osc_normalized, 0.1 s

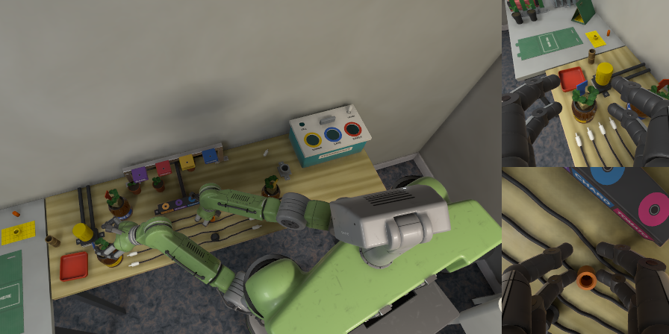R 534 197 24, 14 8 -99, 47 -88 0, 25, tips 19 -21 146, 18 20 146, -18 20 146, -18 -18 147. L 524 546 281, 48 66 -57, 81 -59 0, 57, tips 18 37 147, 18 -37 147, -18 -37 147, -18 37 147. Base. Camera -3 323 1446, 40 -25 -88, -49 -87 2

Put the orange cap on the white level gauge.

[0.000, 0.000, 0.000, 0.000, 0.000, 0.000, 0.71, 0.000, 0.008, 0.000, 0.000, 0.000, 0.000, 0.000, -0.008, 0.000, 0.000, 0.011, 0.000, 0.000, 0.000, 0.000, 0.000, 0.000, 0.000, 0.10, 0.000, 0.000, 0.000, 0.000, 0.000, 0.000, 0.000, 0.000, 0.000, 0.000, 0.000, 0.000, 0.000, 0.000, 0.000]
